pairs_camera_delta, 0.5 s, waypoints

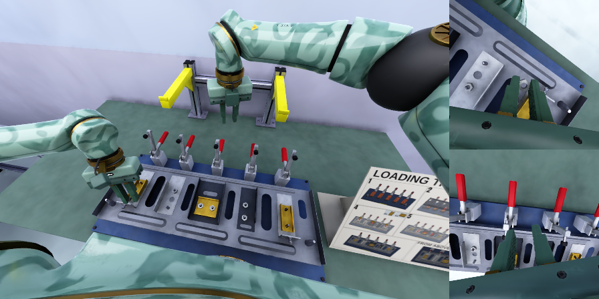R 14 -99 474, 1 61 79, 99 -14 9, 24. L -271 138 429, 7 85 52, -98 17 -14, 15. Base. Head 10 52. Camera 588, 0 -62 -79

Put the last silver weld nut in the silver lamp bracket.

R: position x=+1 y=+0 z=-1 | L: position x=+82 y=+22 z=+31 rotation rx=+0.3 ry=+13.8 rz=+17.4 grip=-15
